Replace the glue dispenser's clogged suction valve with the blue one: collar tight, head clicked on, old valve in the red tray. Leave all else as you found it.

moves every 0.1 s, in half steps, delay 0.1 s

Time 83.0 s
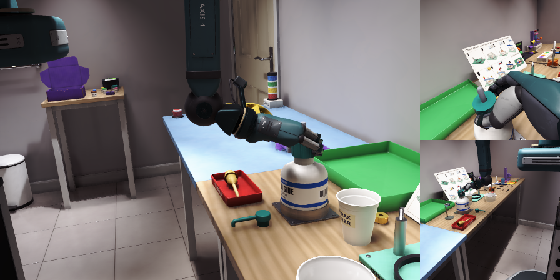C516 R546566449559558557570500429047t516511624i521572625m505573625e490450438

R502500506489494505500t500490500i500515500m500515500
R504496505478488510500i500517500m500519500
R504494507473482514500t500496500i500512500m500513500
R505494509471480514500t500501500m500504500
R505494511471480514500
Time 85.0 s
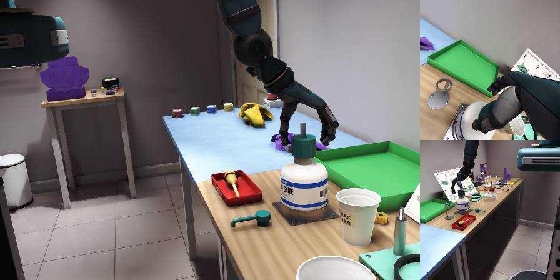C516 R548565457497600506600503504071t515504624i521589625m505590626e484432445

R504500514482472511500
R507500511484472511500
R526502505487480512500
R546504500491488511500
R548506495497498511500
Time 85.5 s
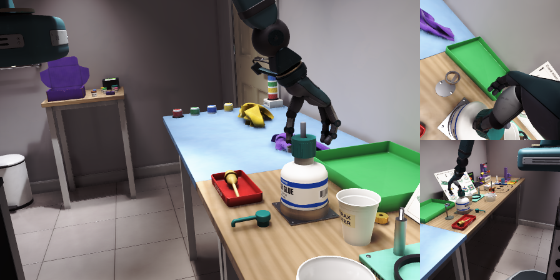C516 R551565459486599490596516524071t516503624i521589625m505590626e484433447

R544504492501504510500t497503500
R539504483503512510500t492506500
R534502472506520507500t488506500
R522504461507526504500t487504500
R512504453509530502500
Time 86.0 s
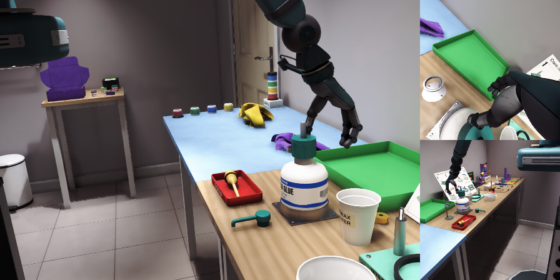C516 R561565456477597494596523515067t528508624i521589625m505590626e487441445

R497506451508530500500t482496500
R484506457510528497500t483492499
R472504466509524494500t487489499
R466502474506520492500t493488499
R465498485503510489500t500488499
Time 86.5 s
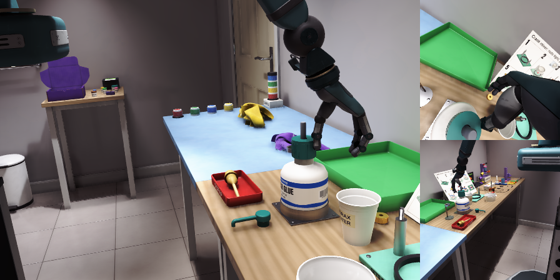C516 R559566445479598507597522493065t504510624i521589625m505590626e488440438

R462498498501502487500t504490499
R466496513497490488500t507494500
R472496526493482489500t508497501
R481498536490474492500t509499501
R489500542488470495500t510502501
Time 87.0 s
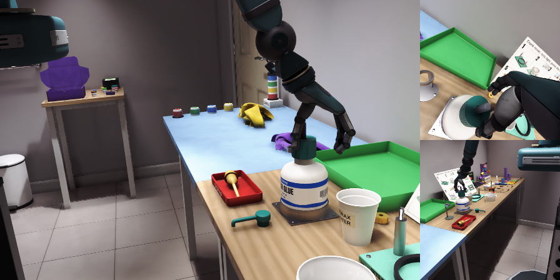C516 R552565447488599504599512499077t507498623i521589625m505590626e485434439

R500502546487468499500t510504501
R510502545486470504500t509506501
R521504538489474507500t507508501
R529504529492482508500t503510501
R535504515497492511500t499510501
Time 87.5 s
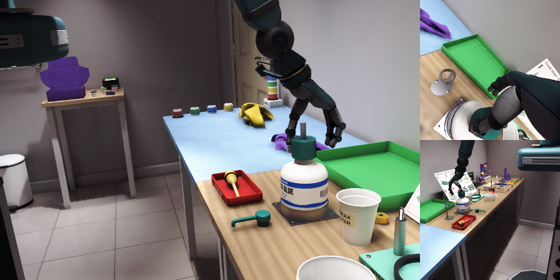C516 R552566457487599490596515523077t521498624i521589625m505590626e485435445

R538504502499502511500t496511500
R538506486503512510500t493509500
R532504473506520509500t491507500
R524504460508528506500t489504500
R514506453509530504500t487500500
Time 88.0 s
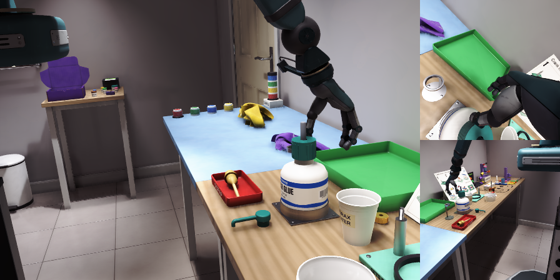C516 R561566456477597493596523516063t526511624i521589625m505590626e488441445

R499506451510530499500t485495500
R486504456510530497500t487492500
R473502464509526494500t490489500
R467502472506520492500t495486499
R464500483504510491500t500486499
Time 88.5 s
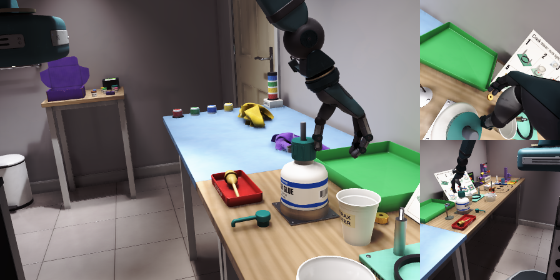C516 R560567445479598507597521493062t506513624i521589625m505590626e488440439

R465498495501502489500t505487499
R475498501500500492500t507489500
Rt510492500
Rt511496501
Rt512499501
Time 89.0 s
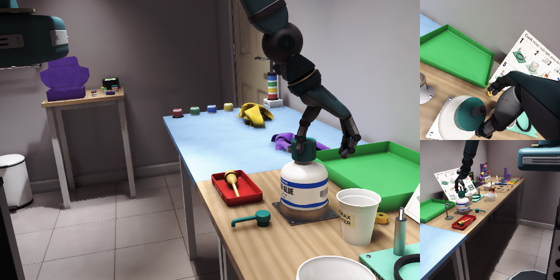C516 R554566444485599508598515492077t507498623i521589625m505590626e486436438

R501498498t512502501
Rt513504501
Rt513505501
R499498504499498498500t514506501
R490496515496490495500t515507501
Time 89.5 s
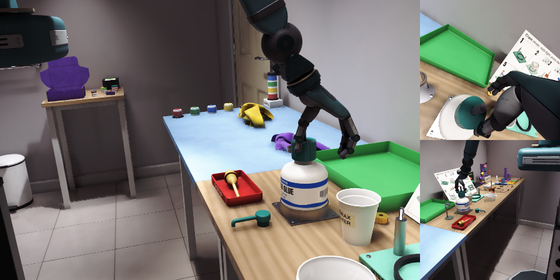C516 R553567444485599508599515492077t510498623i521589625m505590626e486436438

R487496526492482492500t516508501
R491496534490476492500t516509501
R498498540489472497500t512511501
R507500540488470501500t506513500
R512502538488472503500
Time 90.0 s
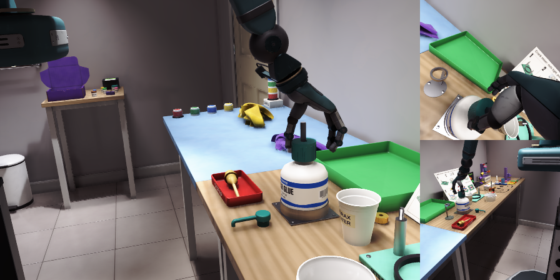C516 R550566453489599497599511512074t525501624i521589625m505590626e485434442

R519504532489478507500t499509500
R526504526492484510500t497506500
R531504514497492511500t496504501
R532504502499502511500t494501501
R530504490503510510500t492499501
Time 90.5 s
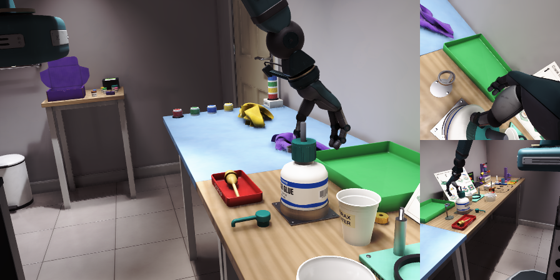C516 R556567458483598489595519525065t525510624i521589625m505590626e486438447

R530504479504518507500t490498500
R525504468506524507500t488497500
R516504460507526504500t486495499
R504504455509528502500t485493499
R492502455508528500500t486490499
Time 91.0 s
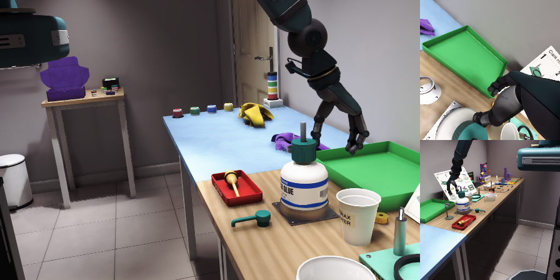C516 R562568452476597498597524508061t519514625i521589625m505590626e488443443

R481502460509526495500t490487499
R482500457507524494500t494485499
R493500452505520496500t499485498
R490500457499506498500t503490499
R469500477491486498500t507501501
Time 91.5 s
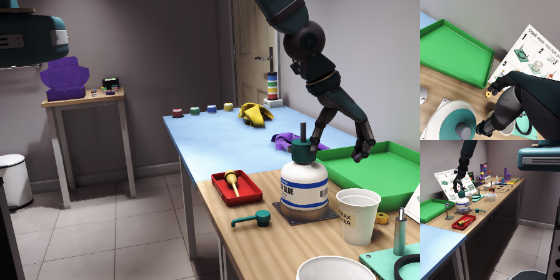C516 R560568441479597508597522490075t507500623i521589625m505590626e488441437

R447500504487470499500t507505501
R441498527485462500500t506505501
R450500538485458500500t503503500
R465502539486458502500
R480502534486460502500
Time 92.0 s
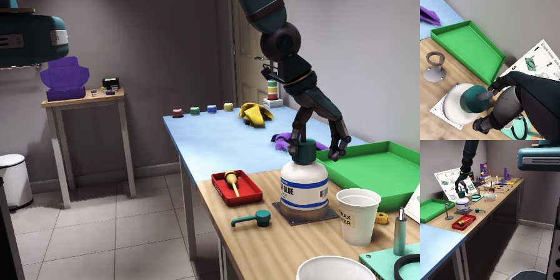C516 R549568445481598491597521516071t515504624i521589625m505590626e486435438

R488500530485462500500
R492498525485462500500
R493498521485464500500
R496498516485464500500
R497500511485466500500
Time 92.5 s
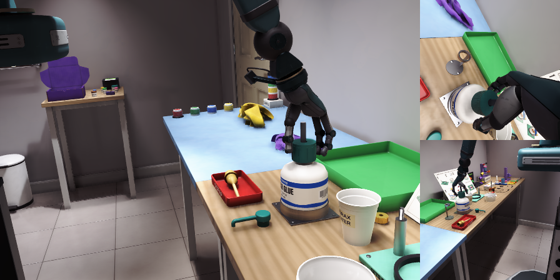C516 R546568450487595472586525544071t515504624i521589625m505590626e485434444

R498498509489472499500
hold
hold
hold
Rt500513500i500488500m500488500
hold
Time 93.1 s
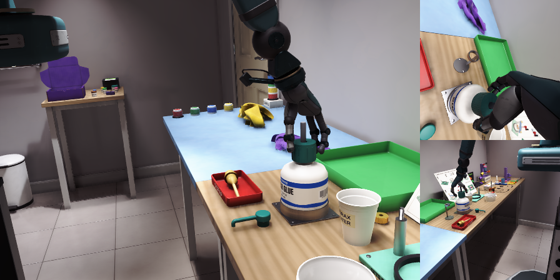C516 R546567451492593465579527555071t515504624i521589625m505590626e485434445

Rt500512500i500489500m500488500
R502502499t500499500i499500500m500500499
R502502499t501511499i499495499m500499499
R502502499501502502500t502528495i499484497m500494498
R501500498505514505500t504543487i499474493m500487497
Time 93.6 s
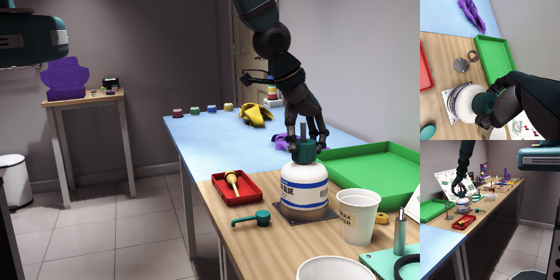C516 R546567451492593465579527555051t515513624i521578625m505579625e485434445

R505500496510528506500i500474493
R507500496512536507500t505543484i499469491m500486496
R507498496512536507500
R507498494514538506500t507544485
R506498492514538506500i500471492m500487497
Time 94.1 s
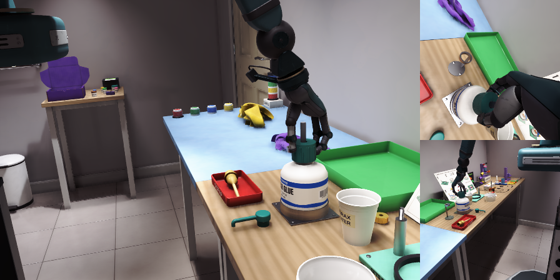C516 R546568451482595476588527539045t512516624i520576625m504575624e485435444

R506498492514538506500
R506498490514538506500t510541487i499475493m500488498
R506498490514540505500t512539489i498477494m500489498
R504500491514540505500t512536490i498479495m500490498
R503500489514540505500t513534491i498480495
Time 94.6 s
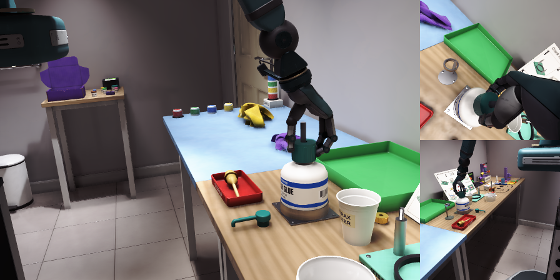C516 R546568451474596495596526513045t509516624i522575625m504575624e486435442

R503500489513538503500t513532492i498481495m500491498
R502500491515540502500
R501500489515540500500t516532492m500490498
R501500487515540500500t519533491i498481495m500489498
R501500487515538500500t522535491i498479495m500487498
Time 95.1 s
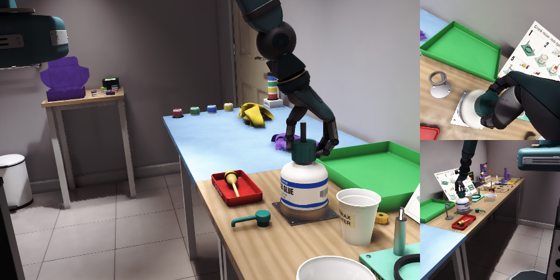C516 R546567451476596514595526485045t504517623i522575625m504577624e486434441

R501500489511528501500t523536490m500487497
Ri498479494m500486497
hold
hold
Rt510519497i498490498m500493499
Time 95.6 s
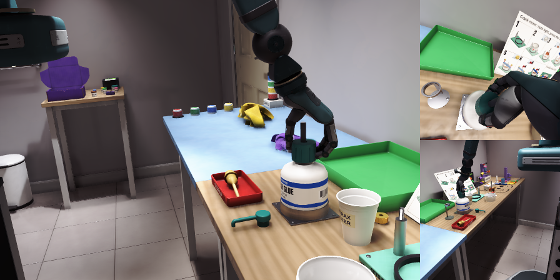C516 R546567451480595524592526472045t509516624i523573625m505577625e485434440

R499498490t499500500i499500500m500499500
R499496490t500498500i500502500m500502500
R499492490t501496500i500504500m500504500
R500468492501502502500t503490500i499510500m500511500
R501440496t505490500i498512500
R497414497t505494500i498509499m500504500
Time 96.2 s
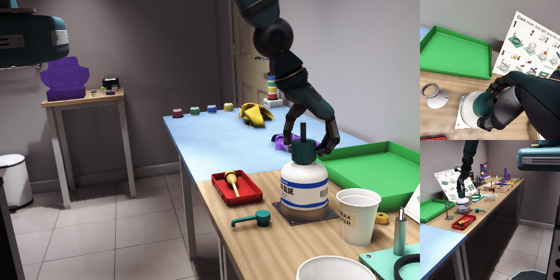C516 R547563450480595525592527470060t510509624i523581626m505585625e485432440

R488406493499500498500t504500500i499503499
R459426478499500488500i500499500
R427458462496500478500
R406488451495500474500t501501500
R401508450493500475500
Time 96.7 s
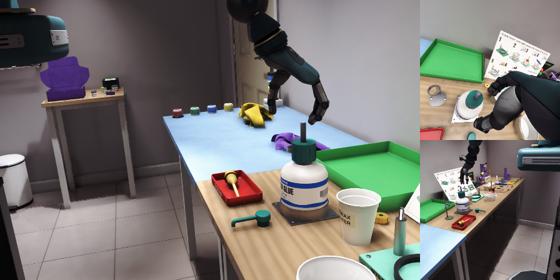C516 R537546444490597524594517470065t515506624i521586625m505586625e475414437

R416538457494502477500
R435568466495502481500
R461594478
R483604490499500496500
R495608497499500498500
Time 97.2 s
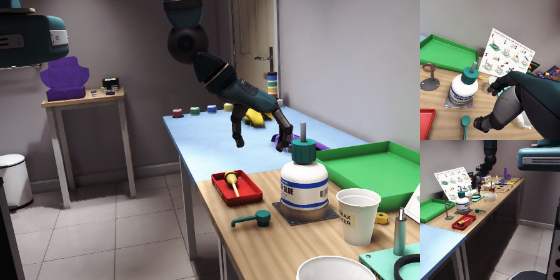C516 R520561436506598520595501469065t515507624i521586625m505586625e478420432

R498606499
R499588498
R501566498
R499540498
R499520498
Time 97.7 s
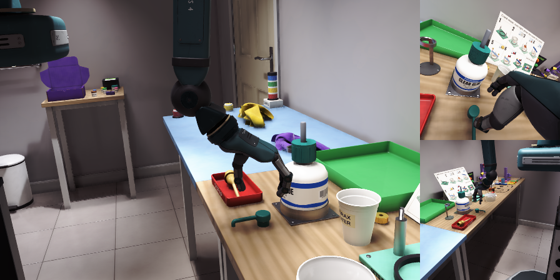C516 R520583435506598519595500469065t515507624i522586625m505586625e489443431

hold
R500500500
hold
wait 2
R504518505500498500500t500507500i500495500m499495500
R507538511500496500500
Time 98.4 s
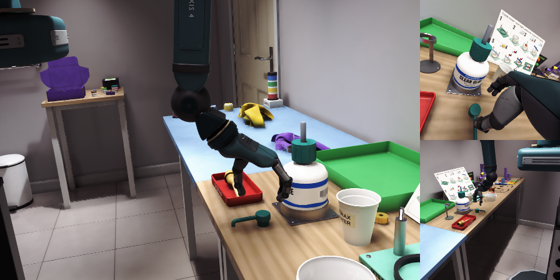C516 R520585435507598519595500469065t515507624i522586625m505586625e489446431

R508548514i500495500m500495500
R508546512500498500500t500505500i500495500m500495500
R504538507500498500500t500504500i500495500m500495500
R501530504t500504500i500495500m500495500
R501520502t500503500i500495500m500495500
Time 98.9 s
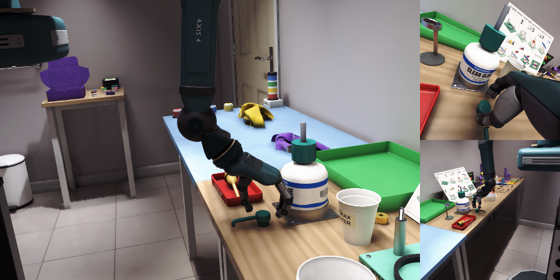C516 R522596438506598519596500471048t515516624i521578625m504578625e491456433

R500512500t500504500i500495500m500496500
R499504498i500495500m500496500
Rt500503500i500495500m500496500
R499500498t500503500i500495500m500496500
Rt500503500i500495500m500496500
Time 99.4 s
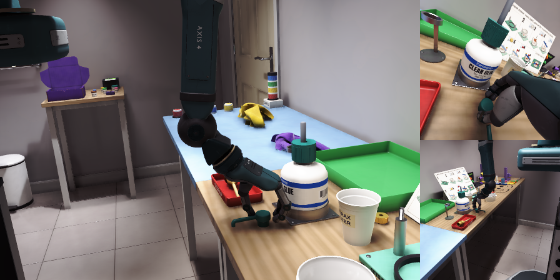C516 R522598438506598519596500471036t515520624i521570625m504571625e491459433

Rt500504500i500495500m500496500
Ri500495500m500496500
Rt500504500i500495500m500496500
Ri500499500m500496500
Rt500499500m500496500
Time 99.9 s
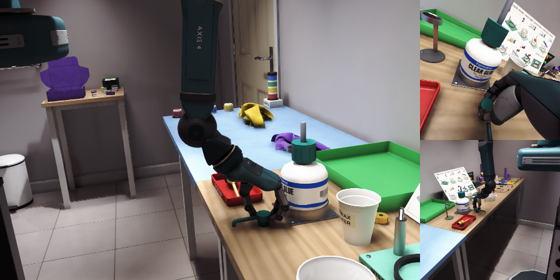C516 R522598438506598519596500471027t515523624i522564626m504566625e491459433

Rt500501500i500498499m500501500
Rt500508498i499493498m500499499
Rt501516496i499490497m500497498
Rt501517496i499489497m500495498
hold
